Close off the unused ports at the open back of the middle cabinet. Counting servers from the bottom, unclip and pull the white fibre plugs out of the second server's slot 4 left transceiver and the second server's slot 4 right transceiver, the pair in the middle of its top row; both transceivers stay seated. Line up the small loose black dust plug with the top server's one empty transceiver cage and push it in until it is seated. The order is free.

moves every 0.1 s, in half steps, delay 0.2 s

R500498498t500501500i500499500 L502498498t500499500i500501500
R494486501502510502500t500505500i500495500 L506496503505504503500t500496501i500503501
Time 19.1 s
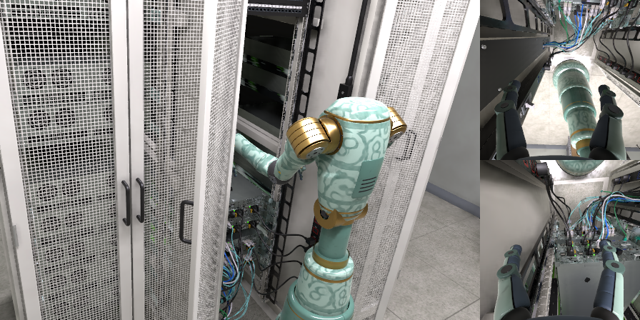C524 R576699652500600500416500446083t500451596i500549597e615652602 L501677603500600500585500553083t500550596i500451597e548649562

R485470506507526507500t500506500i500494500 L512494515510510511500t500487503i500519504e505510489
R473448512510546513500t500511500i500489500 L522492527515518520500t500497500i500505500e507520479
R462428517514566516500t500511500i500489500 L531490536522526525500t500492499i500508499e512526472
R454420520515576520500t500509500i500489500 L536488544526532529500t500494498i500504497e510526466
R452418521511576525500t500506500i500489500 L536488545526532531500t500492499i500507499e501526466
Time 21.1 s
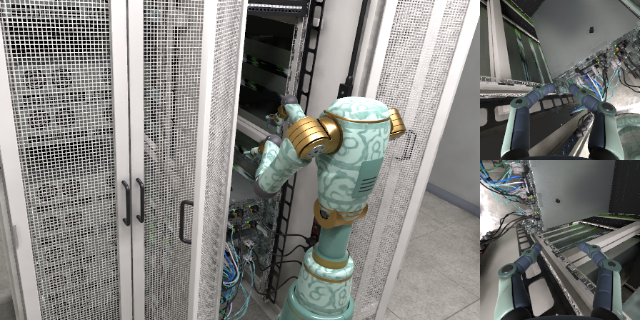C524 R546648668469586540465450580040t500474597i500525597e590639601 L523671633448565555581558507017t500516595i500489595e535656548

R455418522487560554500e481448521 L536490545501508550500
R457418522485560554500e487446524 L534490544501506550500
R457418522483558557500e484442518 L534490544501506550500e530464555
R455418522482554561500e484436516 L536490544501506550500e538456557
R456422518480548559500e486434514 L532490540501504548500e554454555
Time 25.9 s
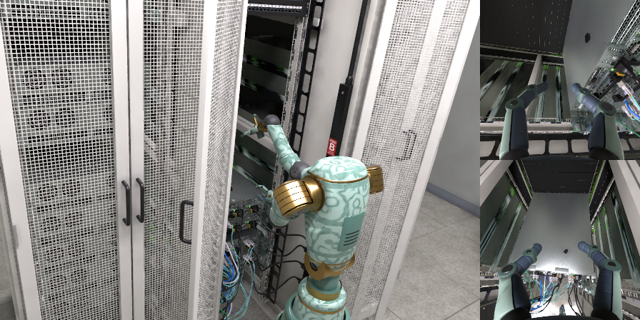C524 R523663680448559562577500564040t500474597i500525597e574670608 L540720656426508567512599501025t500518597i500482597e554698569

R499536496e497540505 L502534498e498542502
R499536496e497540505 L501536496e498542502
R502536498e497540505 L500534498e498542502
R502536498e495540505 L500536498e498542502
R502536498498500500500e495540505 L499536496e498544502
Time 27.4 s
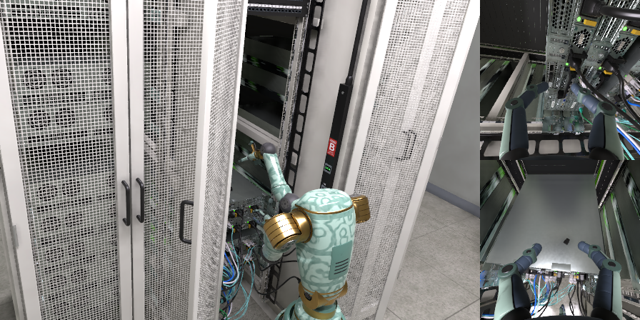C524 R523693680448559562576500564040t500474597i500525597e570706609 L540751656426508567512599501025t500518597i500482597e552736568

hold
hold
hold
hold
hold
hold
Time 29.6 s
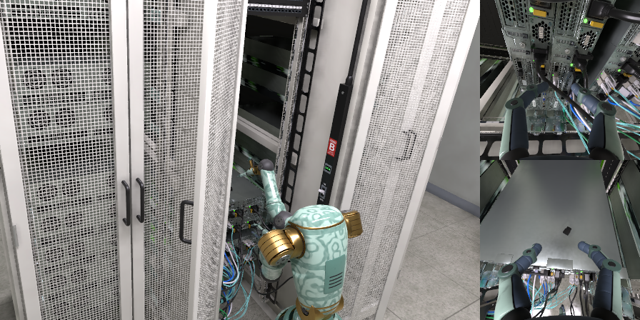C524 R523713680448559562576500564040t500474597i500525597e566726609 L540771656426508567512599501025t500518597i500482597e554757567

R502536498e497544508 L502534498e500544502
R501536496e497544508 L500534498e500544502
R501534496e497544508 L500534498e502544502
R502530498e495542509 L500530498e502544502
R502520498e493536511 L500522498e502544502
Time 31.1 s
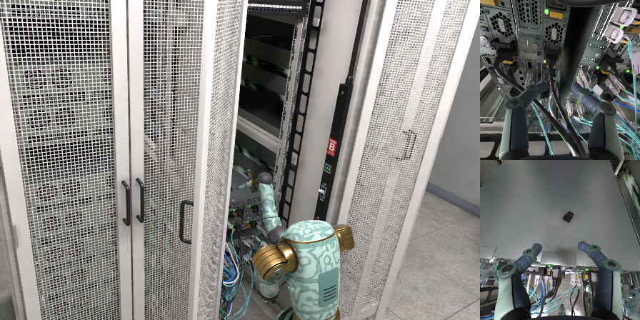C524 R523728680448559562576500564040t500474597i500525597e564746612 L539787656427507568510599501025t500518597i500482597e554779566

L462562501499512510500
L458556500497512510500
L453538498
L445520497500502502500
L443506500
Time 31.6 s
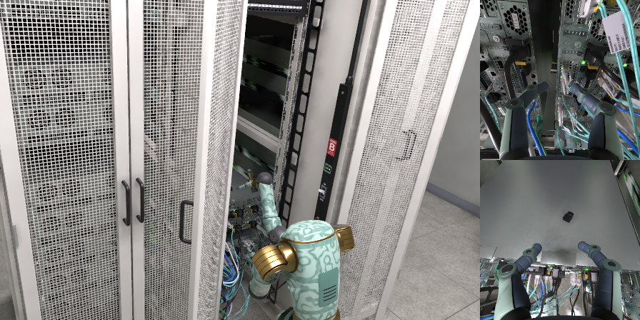C524 R523727680448559562577500564040t500474597i500525597e564746612 L529802657433502575501600499025t500518597i500482597e544779567

L450500503
L457498512
L463500521
L467500523t500507503
R500500498 L470496520t500512505
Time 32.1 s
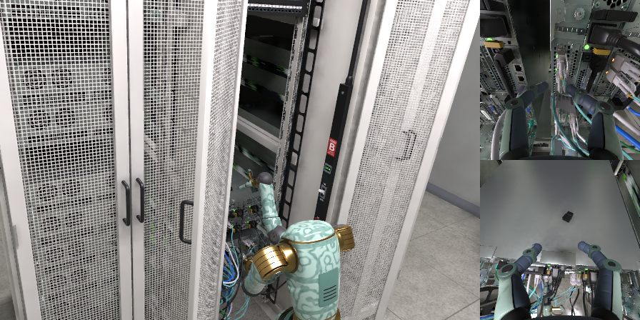C524 R523727680448559562577500564040t500474597i500525597e564746612 L517804659434501575501600499017t500510593i500482597e538777569

R498500498 L472490516t500517509
L477488511t500518508
L498492502500502500500
hold
R502498498 Lt500500501
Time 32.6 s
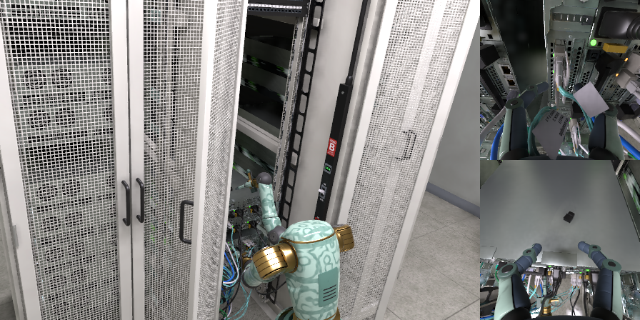C524 R522728680448559562576500565040t500474597i500525597e564746612 L512804663433501575501600499030t500524598i500482597e537772575

Lt500497500
Lt500496500
Lt500495499
Lt500495499
R502498498 Lt500495499
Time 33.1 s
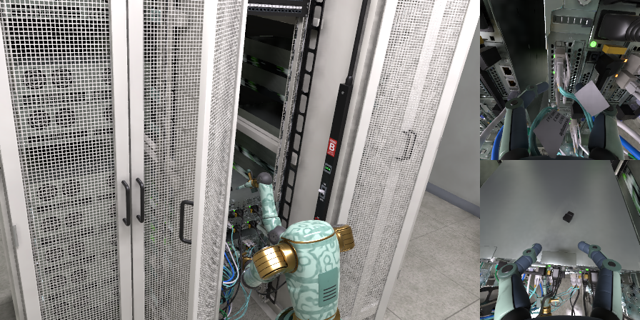C524 R523728680448559562577500564040t500474597i500525597e564746612 L512804663434501575501600499029t500523598i500482597e537773575

L498494502t500493498i500505499
L497492506t500485495i500518494
L499490508t500494499i500505500
Lt500497501i500502502
L500492502t500499502i500495502
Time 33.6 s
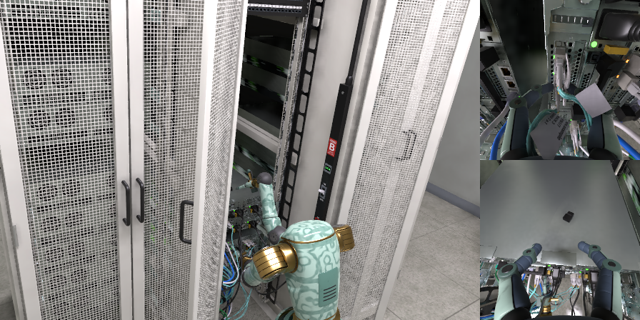C524 R523728680448559562576500564040t500474597i500525597e564746612 L512804663434501575501600499009t500510595i500490595e537772576

Lt500497501
Lt500495500
Lt500495500
hold
Lt500491495i500515494
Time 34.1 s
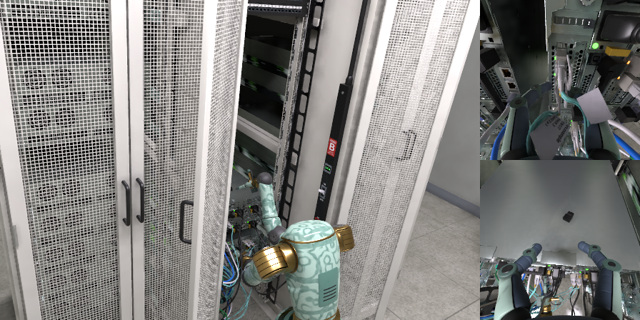C524 R523728680448559562577500564040t500474597i500525597e564746612 L512804664434501575501600499010t500507597i500486597e537772576

Lt500482488i500528484
Lt500475480i500534473
hold
Li500530475
hold
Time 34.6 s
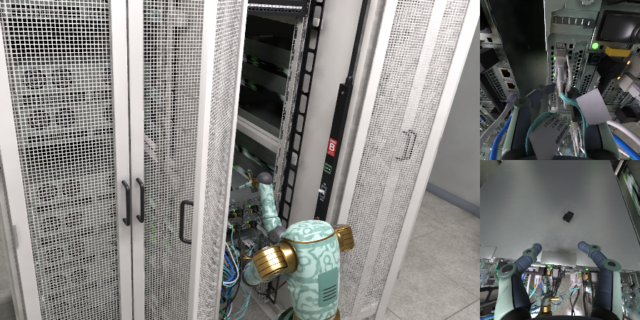C524 R523728680448559562577500564040t500474597i500525597e564746612 L512804664434501575501600499000t500504596i500493595e537771576

L503492495
hold
L503494495
L505494495
hold
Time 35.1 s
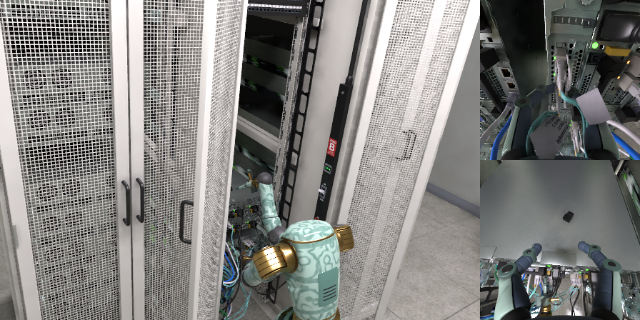C524 R523728680448559562577500564040t500474597i500525597e564746612 L512804663434501575501600499000t500504596i500493595e537772576

hold
Li500531473
L503494495t500477482
Lt500483488i500525482
Lt500498497i500509495
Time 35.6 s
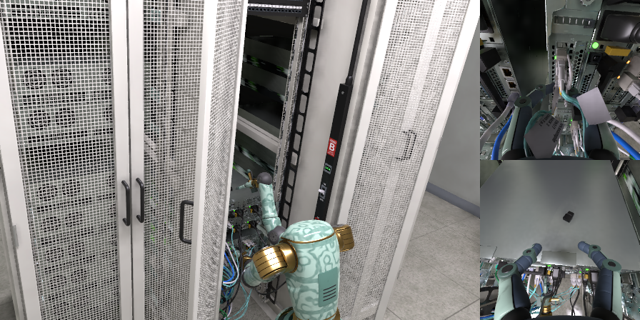C524 R523728680448559562576500564040t500474597i500525597e564746612 L512804663434501575501600499000t500504595i500492596e537772576

Lt500509501i500495501
Lt500510501i500493501
Lt500510501i500493501
Lt500507501
Li500496500
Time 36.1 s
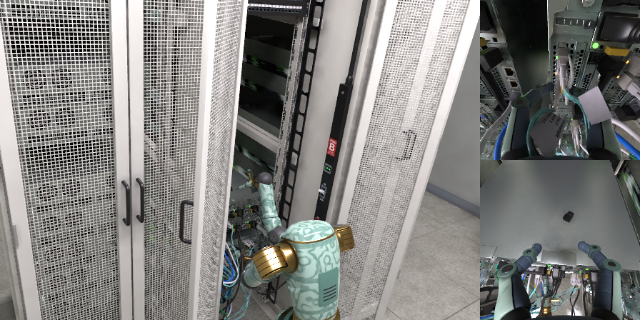C524 R523728679448559562576500564040t500474597i500525597e564746612 L512804663434501575501600499014t500513596i500488596e537773575

L500496498t500503500i500497500
L507496489t500501500
L511496476t500499500i500501500
L514496472t500494499i500508498
L514498472t500495500i500504500
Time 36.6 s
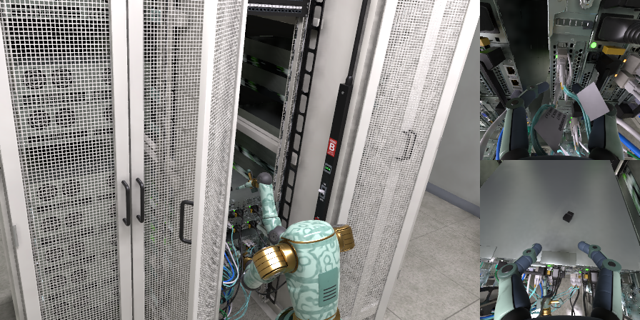C524 R523728680448559562577500564040t500474597i500525597e564746612 L514804661434501575501600499025t500519597i500483597e537774574

L507498481t500494498i500508498
Lt500500501i500499501
Lt500501501
Lt500497501i500503501
Lt500494500
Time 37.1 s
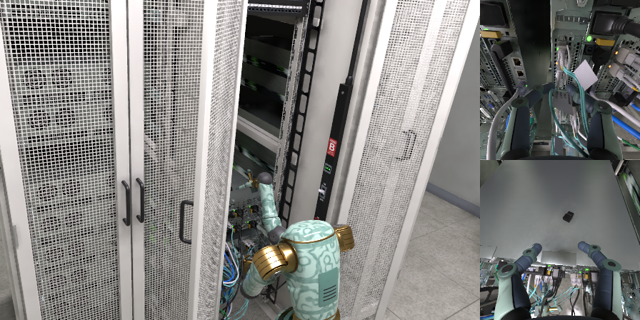C524 R523728680448559562576500564040t500474597i500525597e564746612 L516804657434501575501600499013t500513596i500489596e536778567

Lt500494500i500505500
Lt500494500i500505500
Lt500494500i500505500
Lt500494500i500501500
Lt500494497i500508496
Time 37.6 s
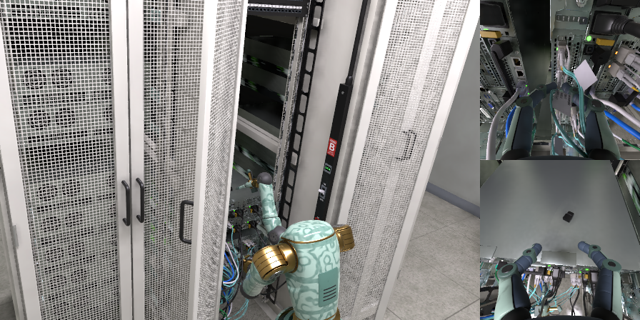C524 R523728680448559562576500564040t500474597i500525597e564746612 L516804657434501575501600499003t500507597i500492597e536778567

L502494498t500487493i500518491
L503490495t500482488i500525484
L508490487t500480488i500524484
L512492482500500498500
L512498482499498492500t500481489
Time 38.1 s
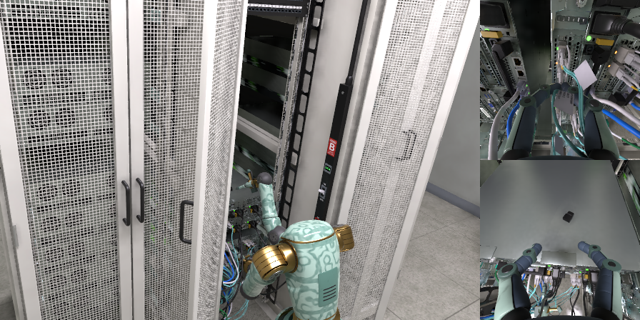C524 R523728680448559562577500564040t500474597i500525597e564746612 L516803656434501575501600499000t500506597i500496596e536779566

L512500484500498486500
L514500486500498482500
L514500486499498480500
L511502488499496480500
L509504491500494482500
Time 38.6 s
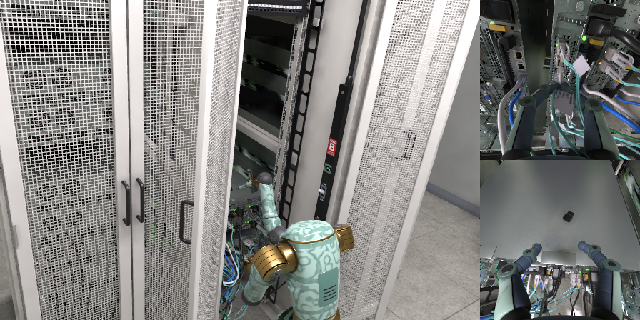C524 R523728680448559562576500564040t500474597i500525597e564746612 L519803652433510574513599498000t500505597i500496596e538782561

L509504493500494482500
L507504493499494480500
L505506493499494480500
L507506495500494482500
L506508497500494482500
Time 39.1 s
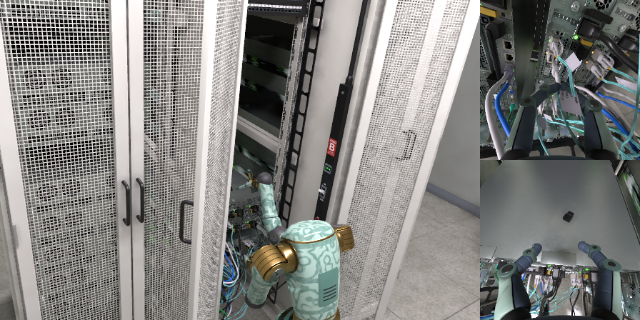C524 R523728680448559562577500564040t500474597i500525597e564746612 L521805650432523570531595499000t500506597i500496596e541783559

L506508497500494482500
L504504497498496488500
L502500498t500486491i500519488
Lt500492496i500511495
Lt500493496
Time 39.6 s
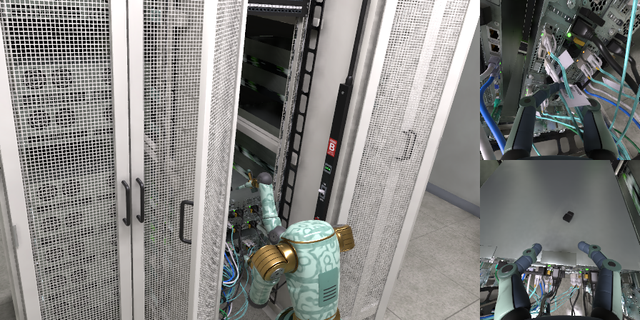C524 R523728680448559562576500564040t500474597i500525597e564746612 L522807650433532567543590500000t500503596i500496596e544783559

Li500511495
hold
hold
hold
hold
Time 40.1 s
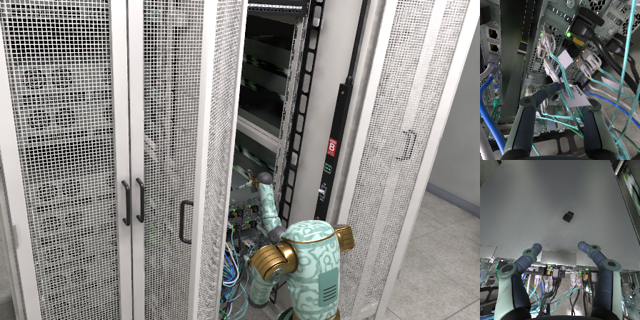C524 R523728680448559562577500564040t500474597i500525597e564746612 L522807650433532567543590500000t500504597i500495597e544783559

hold
hold
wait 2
L502498498499500494500i500510495
L501500496497498490500t500498498i500504497
L505500495497498492500t500508500i500493500
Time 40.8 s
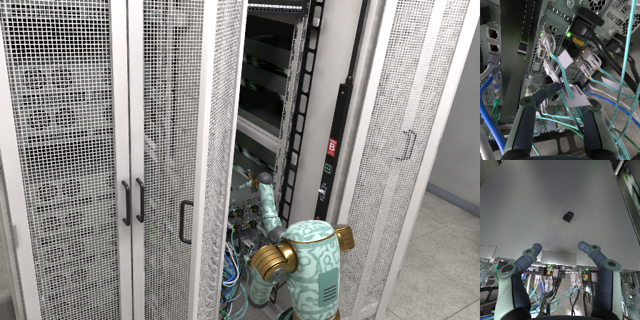C524 R523728680448559562577500564040t500474597i500525597e564746612 L522807650433533566544590500000t500504597i500495597e544783559

L507500495499498494500t500514499i500487500
L509498495500500500500t500514500i500486501
L514494496501502506500t500511499i500491500
L514492502502506516500i500496500
L515490508502510526500i500499500
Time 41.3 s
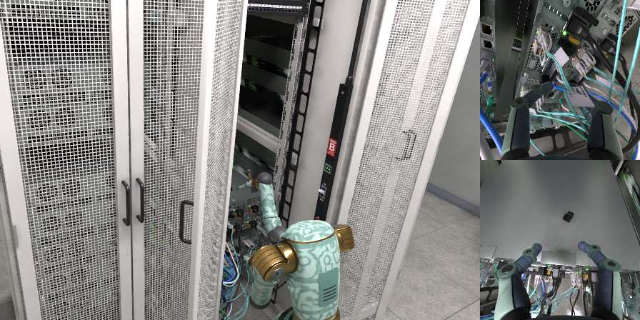C524 R523728680448559562577500564040t500474597i500525597e564746612 L524808649434537565548588499020t500517596i500485597e545783559

L508490511500508526500t500499500
L500490512501506520500i500501500
L495492511500506518500t500497501
L496492513501506520500t500500501i500502499
L492492515501506520500t500494499i500509498
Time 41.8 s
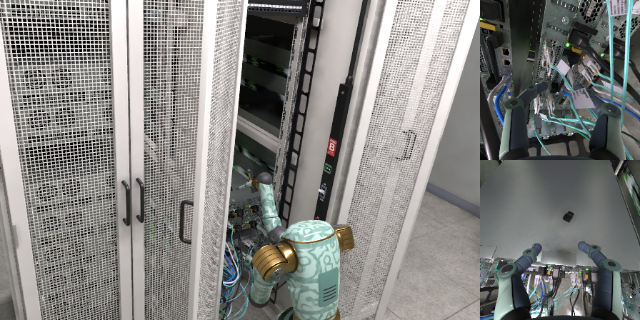C524 R523728680448559562576500564040t500474597i500525597e564746612 L526806652432523570530595497029t500522596i500482597e544782561

L490492515500504518500t500488497i500518494
L488494516500504518500t500483494i500522490
L487494520502506518500t500502501i500493502
L481494527502504518500i500485505
L478496533502502516500
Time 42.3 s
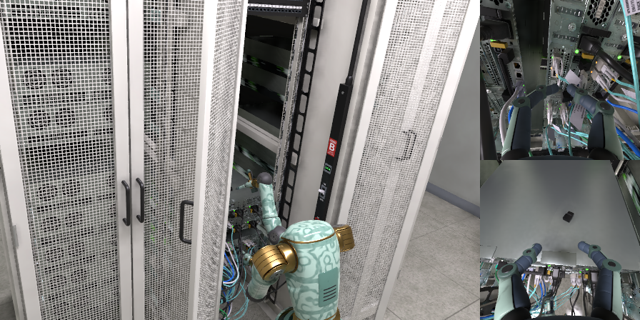C524 R523728680448559562577500564040t500474597i500525597e564746612 L524804656433511573512599497001t500510594i500498592e542780565

L478496533503502510500t500507502
L478494531t500509504
L480490529t500513506
L481484525t500516510
L500498498500500500500t500522513
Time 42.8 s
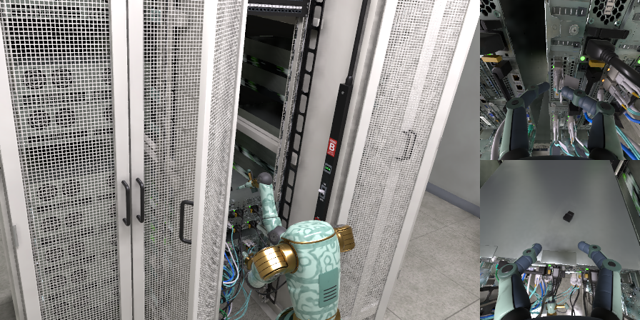C524 R523727679448559562576500564040t500474597i500525597e564746612 L520805662434502575501600498011t500505588i500483597e542772576

L506508487t500519507
L507500489t500504501
L503494495t500494499
Lt500491498
hold
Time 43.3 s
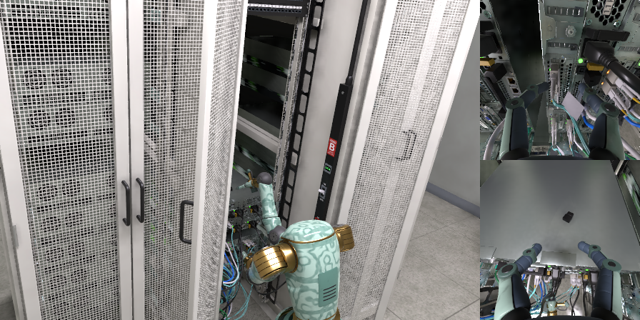C524 R523728680448559562577500564040t500474597i500525597e564746612 L519806664434502575501600498033t500527598i500483597e542771578

hold
hold
hold
hold
hold
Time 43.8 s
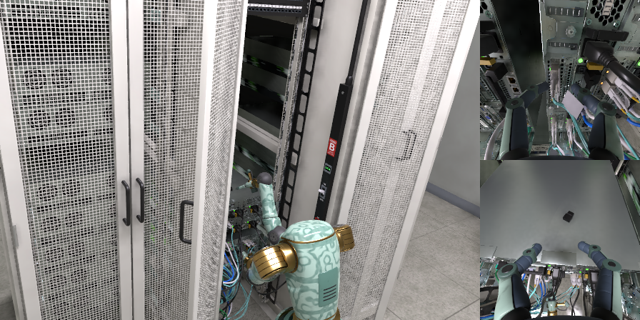C524 R523728679448559562576500564040t500474597i500525597e564746612 L519806663434503575501600498024t500518596i500483597e542771578

L498492498
L496488501502502500500
L494488501
L494492503
L495492507
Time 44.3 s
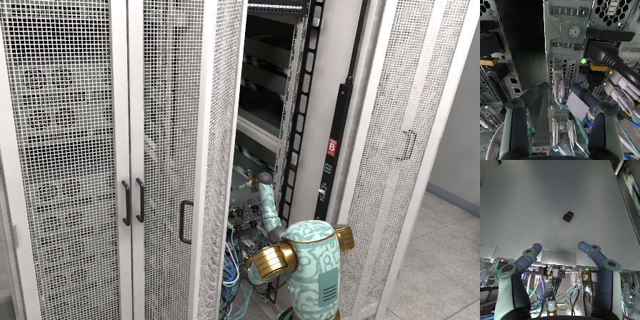C524 R523728680448559562576500564040t500474597i500525597e564746612 L519805664434502575501600498024t500518596i500483597e541771577

L495492507
hold
hold
hold
L500496498
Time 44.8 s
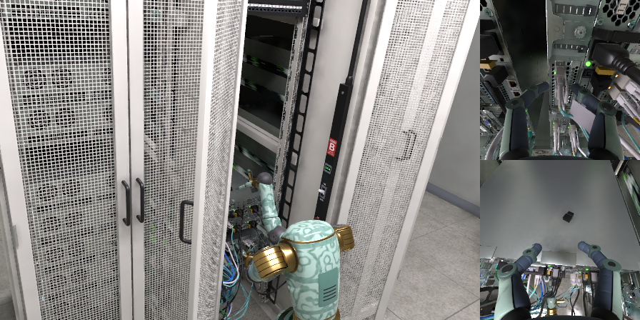C524 R523728680448559562577500564040t500474597i500525597e564746612 L517804666434502575501600498024t500518596i500483597e542769580

Lt500498500i500501500
L498496502t500490497i500513496
L495494505500500502500t500482493i500525489e523460539
L496492501t500480490i500528484e518468528
Lt500486492i500523484e505490507
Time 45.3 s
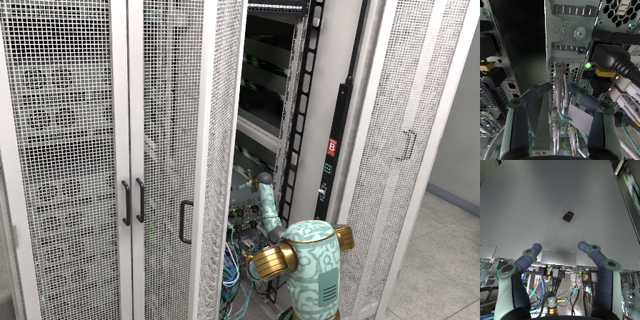C524 R523728680448559562577500564040t500474597i500525597e564746612 L517804667434502575501600499011t500512595i500490595e543767582

Lt500483491i500524483
Lt500482490i500525482
L501498494t500481489i500526481e493512491
L503496492t500481487i500528477e483526478
L503496490t500481487i500529476e485524478
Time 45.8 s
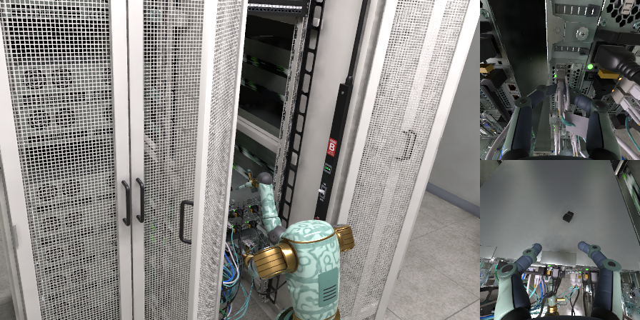C524 R523728680448559562576500564040t500474597i500525597e564746612 L517804667434501575500600499000t500506594i500494594e545764585

L503496490e494512489
Le497504496
L503498492
hold
hold
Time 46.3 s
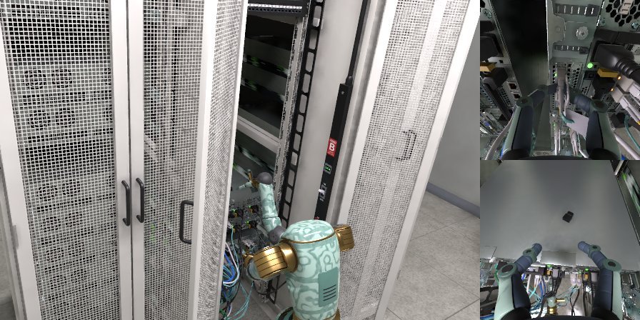C524 R523728680448559562577500564040t500474597i500525597e564746612 L517804667434501575500600499001t500506594i500495595e543767582

L503498492
L505498489
hold
Lt500480486i500529474
hold
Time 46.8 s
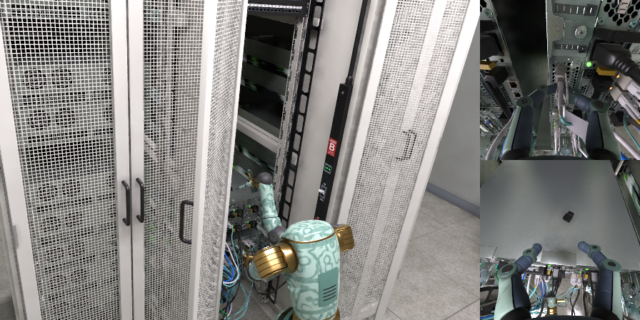C524 R523727679448559562576500564040t500474597i500525597e564746612 L517804666434501575500600499000t500506594i500495595e542768581

hold
Lt500484490i500524482
Lt500494497i500510495
Lt500501500i500499500
Lt500503500i500497500
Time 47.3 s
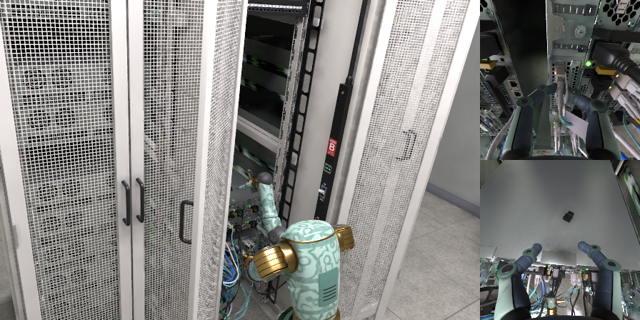C524 R523728680448559562576500564040t500474597i500525597e564746612 L517804666434501575500600499001t500506594i500495595e542768580

Lt500503500
hold
L501496496t500502500i500500499
L506496487t500502500
L511496478t500499500i500502500
